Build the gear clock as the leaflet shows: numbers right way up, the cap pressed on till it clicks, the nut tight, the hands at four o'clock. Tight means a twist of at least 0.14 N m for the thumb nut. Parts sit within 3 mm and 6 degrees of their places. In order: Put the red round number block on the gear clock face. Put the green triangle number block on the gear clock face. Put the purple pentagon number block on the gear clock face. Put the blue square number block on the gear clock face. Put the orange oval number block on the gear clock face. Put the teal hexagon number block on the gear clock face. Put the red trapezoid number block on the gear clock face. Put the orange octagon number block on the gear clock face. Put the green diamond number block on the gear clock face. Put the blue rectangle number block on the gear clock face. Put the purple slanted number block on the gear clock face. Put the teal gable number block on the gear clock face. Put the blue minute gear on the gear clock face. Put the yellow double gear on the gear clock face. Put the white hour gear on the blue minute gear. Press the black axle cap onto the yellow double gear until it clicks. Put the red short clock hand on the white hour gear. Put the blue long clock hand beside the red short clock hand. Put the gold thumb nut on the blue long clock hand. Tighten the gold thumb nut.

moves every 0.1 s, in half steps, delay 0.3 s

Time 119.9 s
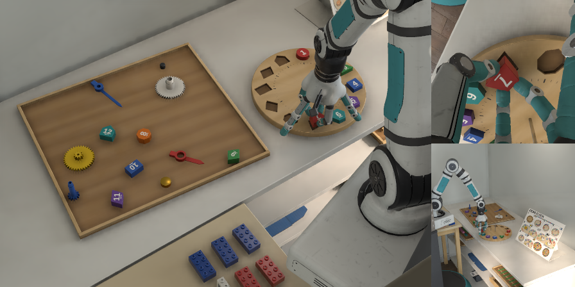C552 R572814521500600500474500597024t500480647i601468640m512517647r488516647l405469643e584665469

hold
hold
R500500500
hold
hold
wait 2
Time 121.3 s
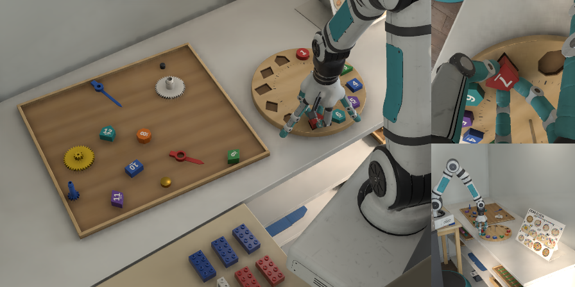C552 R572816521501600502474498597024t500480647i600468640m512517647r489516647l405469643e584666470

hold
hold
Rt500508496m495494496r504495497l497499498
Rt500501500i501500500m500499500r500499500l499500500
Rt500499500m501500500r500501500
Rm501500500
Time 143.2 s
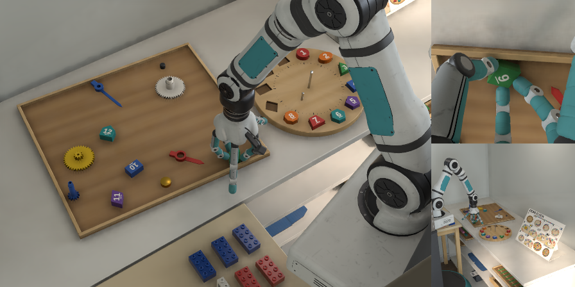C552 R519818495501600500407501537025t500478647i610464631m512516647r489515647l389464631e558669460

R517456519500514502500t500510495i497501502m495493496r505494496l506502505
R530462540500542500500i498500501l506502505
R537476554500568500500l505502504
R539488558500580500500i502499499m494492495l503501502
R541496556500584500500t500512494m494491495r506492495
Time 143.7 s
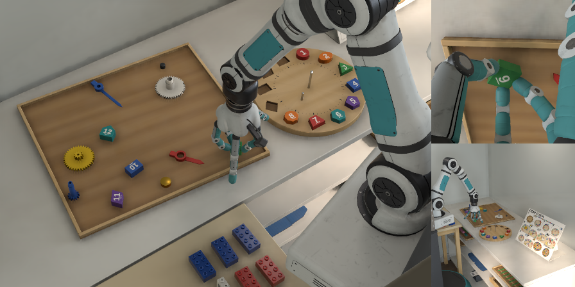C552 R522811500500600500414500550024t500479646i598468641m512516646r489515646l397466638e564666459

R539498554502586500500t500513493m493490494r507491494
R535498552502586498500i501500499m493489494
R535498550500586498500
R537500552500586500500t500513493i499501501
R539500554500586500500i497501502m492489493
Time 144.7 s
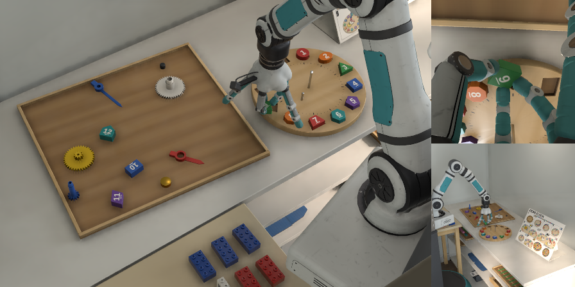C552 R542810531500600500551500586023t500479646i596469642m512516646r489515646l403468642e572670472

R504510504t500511494m493491494r506493495
Rt500509496m495492496r505495497
Ri497501501
hold
R502498498502502500500m494492495r505494496
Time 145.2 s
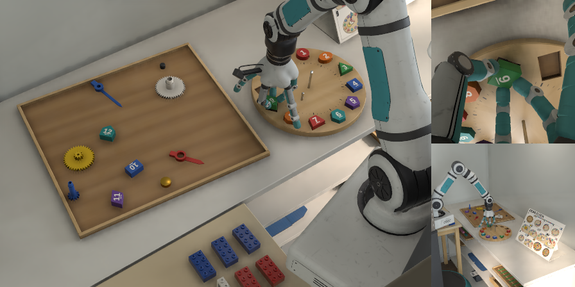C552 R545814535500600500563500577024t500479646i591470644m512516646r489515646l403468642e572672477

R504500498506502500500
R504504496506502500500
R502508498
R500510500
R502510500
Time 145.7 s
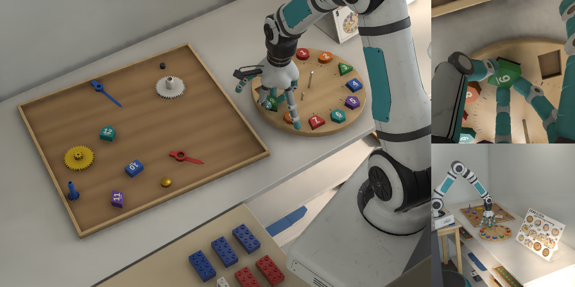C552 R545815535500600503564498577024t500479647i589471645m512516646r489515646l403468642e572672476

R502506498
hold
hold
Rt500509496m495493496r505495497
Rt500504498m498497498r502498498l499500499
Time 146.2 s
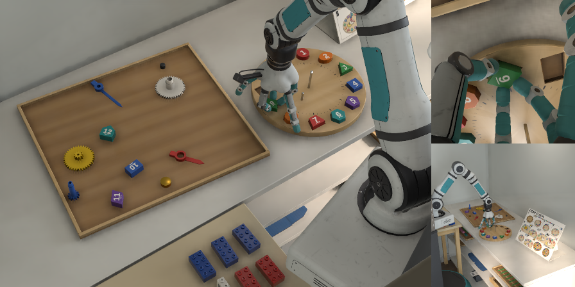C552 R545817535500600503564498577024t500479647i589471645m512516646r489515646l403468642e571673477

Rt500499500m500501500r499500500l499500500
Rl499500500
Rt500499500m501500500r500501500
Rt500499500m501500500r500501500
Rt500498500i502499499m501501500r499502500l498499499
Rt500495500i506498497m503504500r496505500l495498497
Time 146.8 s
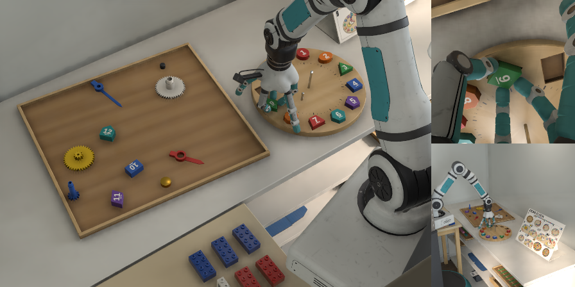C552 R545817535500600503564498577027t500477647i589471645m513517647r488516646l404469643e571673477

Rt500497500i514495492m502504500l490497493
Ri516495490r497504500
R502496500i515495490l489497491
R498480498i510497493
R492458494i506498495l493498494
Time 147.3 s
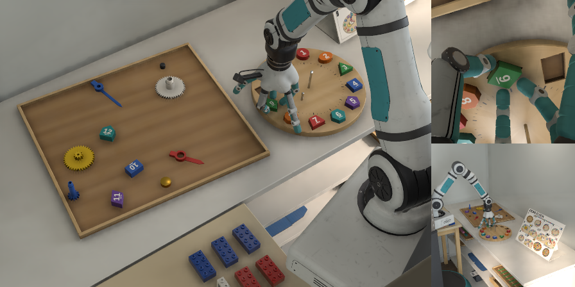C552 R545817535500600503564498577037t500473647i601467638m516521647r485521646l397467638e571673477

R467452480500502500500l494498494
R436458462i502499498l496498496
R409472447498502500500l497499497
R395482440498504500500l496499496
R391490438i501500499
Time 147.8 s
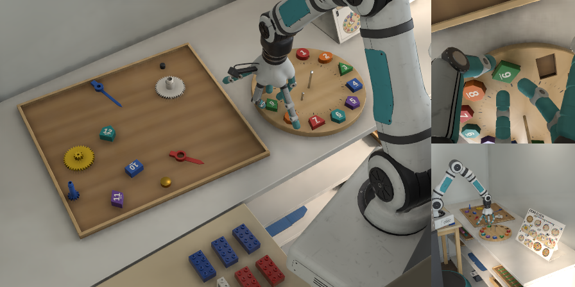C552 R537808531500600504565498576038t500473647i611464631m516522647r484522646l390464632e570669470

R389496437498504502500l497499497
R389498437498504502500
R391498438498504502500
R391498438498504502500
R391498440498504502500i502499498
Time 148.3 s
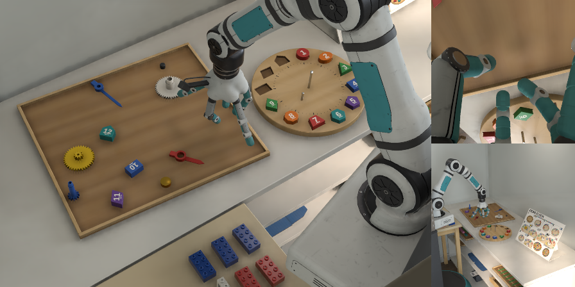C552 R504806512501600502568498573038t500473647i611464631m516522647r484522646l389464631e558670463

R391498440498504502500
R391498438
R397500442498502502500i501500499
R407502446498502502500
R430508460498502502500
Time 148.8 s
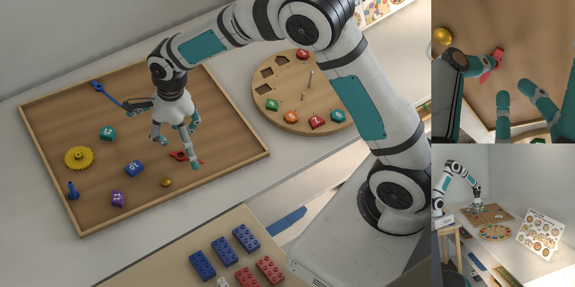C552 R476805496501600501570499571038t500473647i613463629m516522647r484522646l389464631e543676457

R455516473
R477514489
hold
R502498500
hold
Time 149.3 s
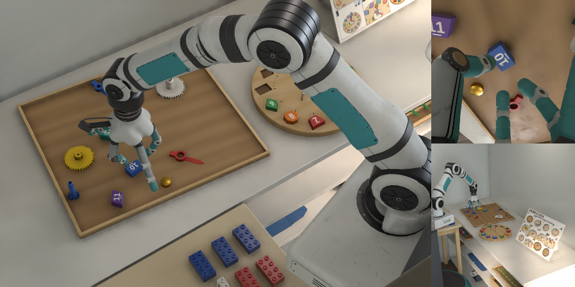C552 R459809486501600500571500570038t500473647i611464631m516522647r484522646l389464631e533684454

hold
hold
hold
R504496502
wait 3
R502508500500502500500t500498500m501502500r499502500
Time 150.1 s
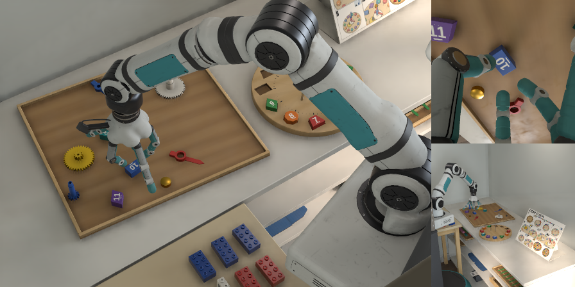C552 R459809486500600500571500570038t500473647i611464631m516522647r484522646l389464631e534684454

R504518498t500495500m503504500r497504500
R504526498
R504530500
R502530500
R502526500500502500500
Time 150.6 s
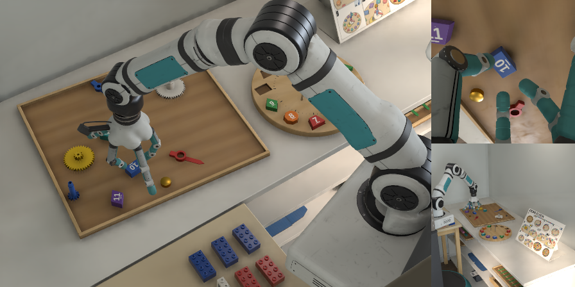C552 R459813486500600500572500570046t500468647i611464631m518525647r482525646l389464631e532685455

R504518500
R504510500
hold
R502500500
hold
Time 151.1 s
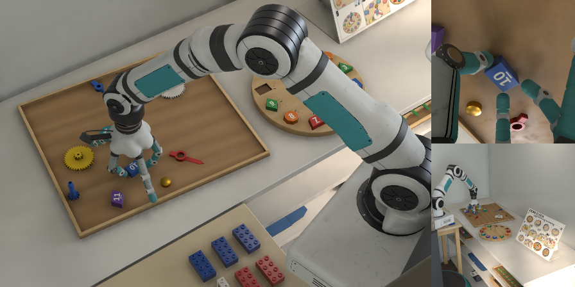C552 R459819486500600500572500569048t500468647i611464631m518526647r481525646l389464631e530689456

hold
Rt500503500m499498500r501499500l499499498
Rt500506500m497495500r503496500
Rt500509500m495493500r505493500
Rt500510500m494491500r506492500
Rt500502499m499498499r501499500
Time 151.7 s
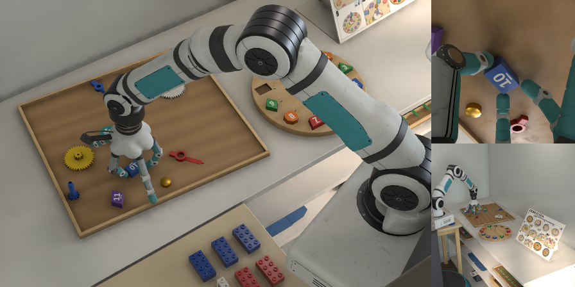C552 R459819486500600500572500569041t500472647i611464631m517523647r483523647l391464632e530689456

Rt500507496i500500499m496495496r503496497l497499497
R502500500t500513492i497501502m493491493r506492494l500501500
Rt500516491i495502505m491488493r508490493l503501503
R502492500t500515493i495502504l505502504
R504468502t500514493i496501503l504501503
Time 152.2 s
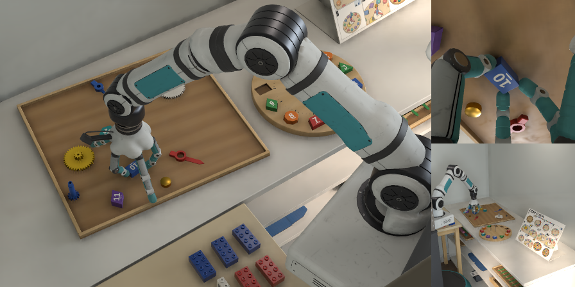C552 R459819486500600500572500569038t500474647i608465633m516522647r484522647l392465634e530689456

R512442507500496500500i496501503r507490495l504501503
R531430522500478500500i495502504l505501503
R552434539500458500500
R571458554500438500500i499500501l502501501
R581484561500424500500l504502502
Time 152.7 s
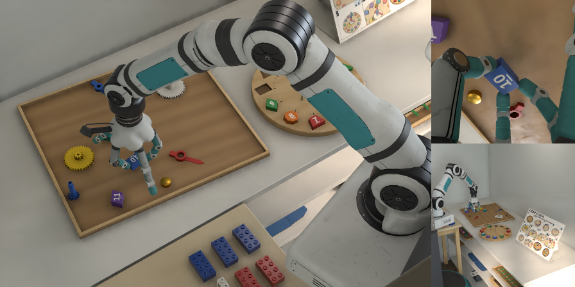C552 R462809488500600500567500574037t500475646i601467639m516522647r484522646l399467639e535683455

R580496563500420500500
R577498559500420500500l505502503
R575498556500418498500l505501503
R573498556500416498500
R571498554500414498500
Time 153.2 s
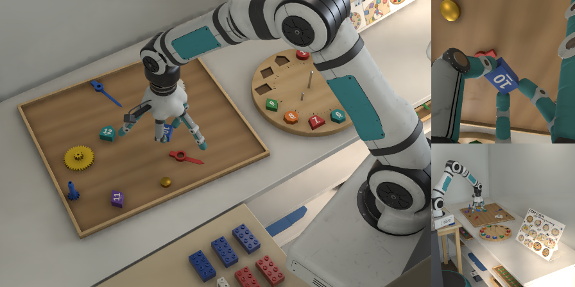C552 R482804504499600500505500600037t500475646i599468641m516522647r484522646l405470643e547675460

R571498552500414500500
R569498554500414500500
R569500552502416500500
R569500552502418500500
R571498552500418498500
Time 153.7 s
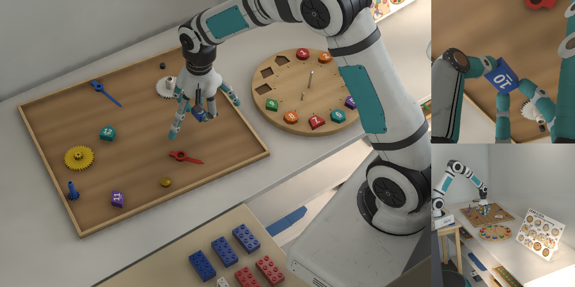C552 R501804520500600500430500572037t500475646i599468641m516522647r484522646l409470645e556673466

R571498554500418498500
R573498556500418500500
R579498559502418500500
R581502561502420500500
R579516561500428498500
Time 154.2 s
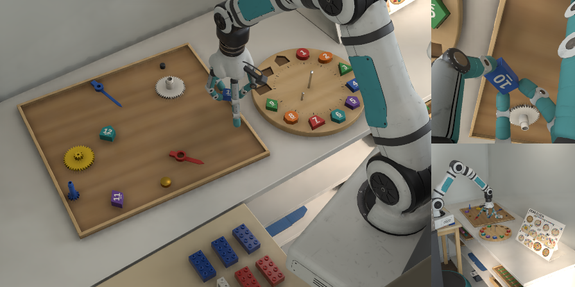C552 R523804537499600499400499494037t500475646i599468641m516522647r484522646l409470645e564673473

R569530554500442498500
R544544533502466500500
R519546511
R504528500
hold
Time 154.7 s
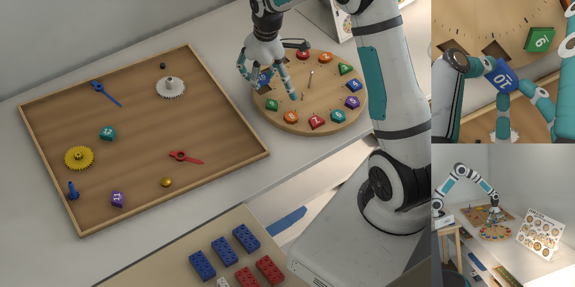C552 R539812550499600500416499446037t500475646i599468641m516522647r484522646l409470645e570677482

hold
hold
hold
Rt500513494r508490495l499500499
hold
R500498496l500501500
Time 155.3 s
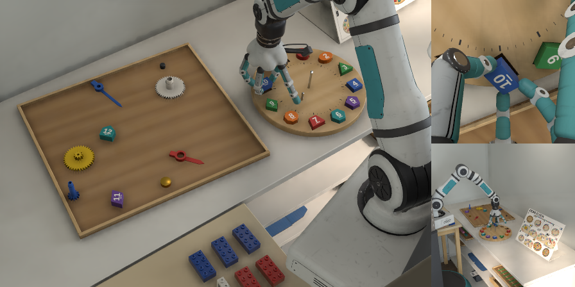C552 R539814550500600500416500446037t500475646i599468641m516522647r484522646l409470645e569679484

Rl502501501
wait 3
R502500500
R502504500500500502500
R502506500
R502508500
R502510500
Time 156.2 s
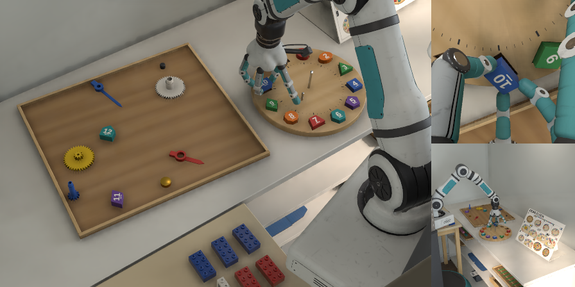C552 R539814550500600500416500446037t500475646i599468641m516522647r484522646l411471645e569679484

R502510498
R500510498
hold
R502498498
hold
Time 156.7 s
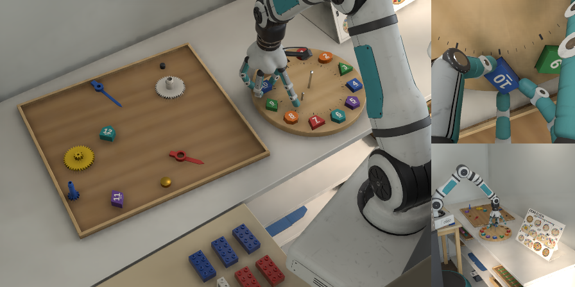C552 R539817550499600500416499446037t500475646i599468641m516522647r484522646l411471645e569681486

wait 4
Rt500512494m493489494r508491495
Rt500505498i501500500m497495498r504496498
Rt500499500m500500501r500500501
Rm500501500r500501500
Rm500501500r500501500
Rt500500499i499500501m501501499r500501499
Rt500499500i500500501m501502500r499501500
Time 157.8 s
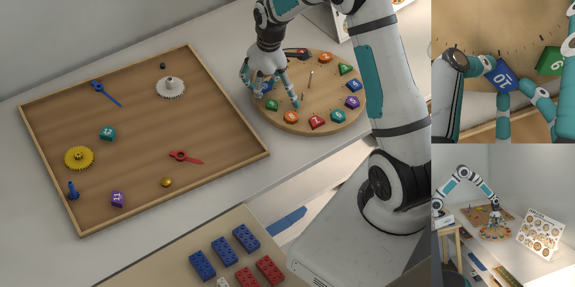C552 R539817550499600500416499446040t500472647i599468640m516523647r483523647l411471645e569681485

Rt500497500m502503500r498503500
Rt500496500m503503500r498502500
hold
R500498500m501501500r500499500
Rt500501500
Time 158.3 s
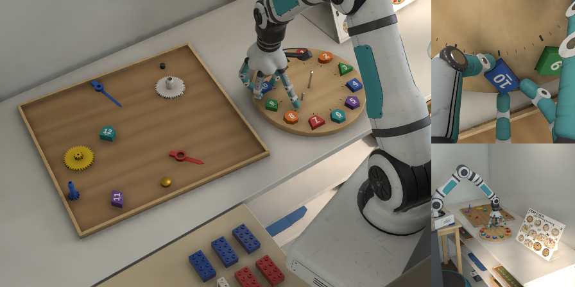C552 R539817550499600500416499446045t500471647i598468641m518525647r482525647l411471645e569681486

Rt500501500i504499497l494498497
R500478496t500500501i509497493m499499500l487496492
R496452494t500499500i508498494r500501500l482494489
R477444477500516500500i512496490l487496491
R453452453498538500500l489496492
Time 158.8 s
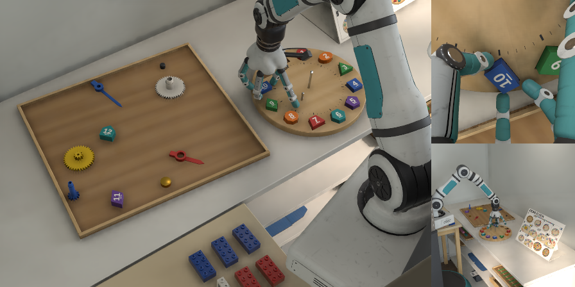C552 R539816550499600500416499446047t500469647i600468640m519526647r482525647l405469643e569680485

R434470436498558500500l493498494
R426488428498570500500i507498494l495498496
R426496428500576500500i504499496
R430498432500580500500i504499496
R432498434498582502500
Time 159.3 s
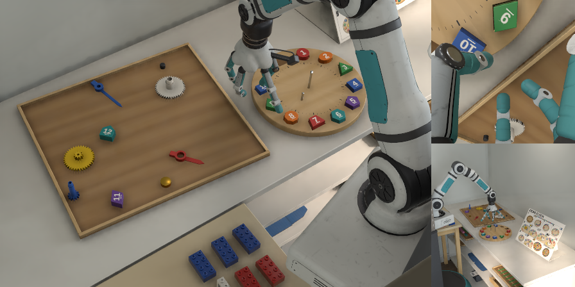C552 R524806535499600500400499491047t500468646i610464632m518525647r482526647l387463629e565673474

R434498436498582502500l499500499
R436498436498582500500
R437498438498582500500
R439498440500582502500l498499498
R439498442500582502500
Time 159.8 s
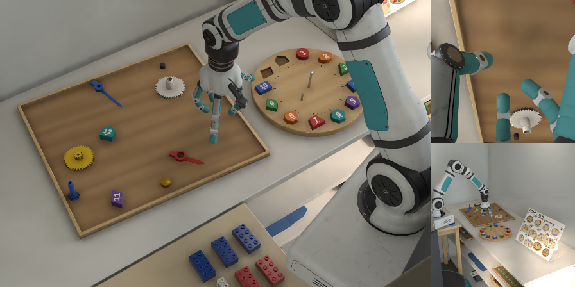C552 R505806516500600500423500564047t500468646i610465632m518525647r482526647l389464631e557672466

R439496442500582502500
R439498440498582500500
R439498438498582500500
R439498440500582502500
R439498440500580502500
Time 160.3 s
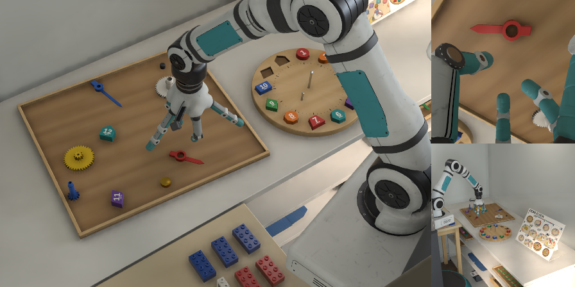C552 R489806502500600500483500598047t500468646i610465632m518525647r482526647l387463629e550673459

R435496438500580502500
R434498434500582502500
R430498430498582500500
R426498430498580500500
R426498428500576502500
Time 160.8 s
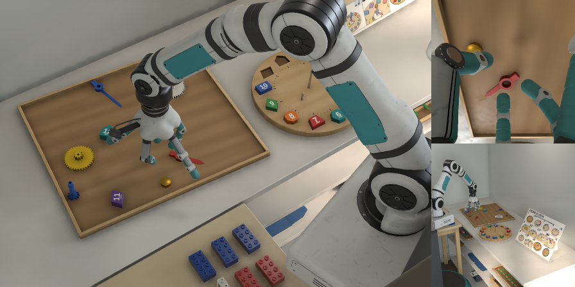C552 R471806484500600501557499582047t500468646i610465632m518525647r482526647l387463629e541676452

R434502434500564502500
R455512453500542502500
R474520472500522502500
R491512489
hold
